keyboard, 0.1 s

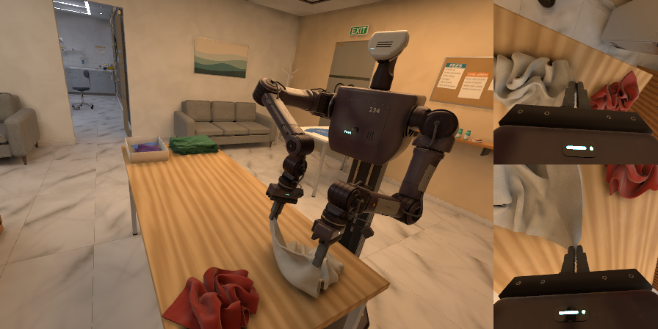R 152 486 746, -23 97 -10, -92 -25 -32, 4. L 258 485 533, -18 97 -17, -67 -25 -70, 4. Base. Camera 1423, 4 36 93, 99 -11 0

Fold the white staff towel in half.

R> a4 r13 w1 q2 j2 x4 L> d1 r13 k2 e1 j1 x3
